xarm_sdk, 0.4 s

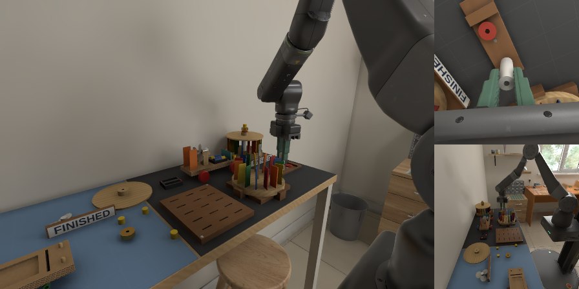R 519 -303 863, 0 0 -100, -94 33 0, 18. Base. Camera 93 339 1117, 75 -60 -28, -63 -78 0
arm.set_servo_cartesian([518.9, -302.6, 863.4, 179.9, -0.3, -109.3])
arm.set_gripper_position(136)
base.move(0.0, 0.0, 0.0)

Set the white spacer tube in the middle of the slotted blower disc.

arm.set_servo_cartesian([518.6, -301.5, 943.2, 180.0, -0.3, -109.3])
arm.set_gripper_position(0)
base.move(-0.1, -0.1, 0.0)
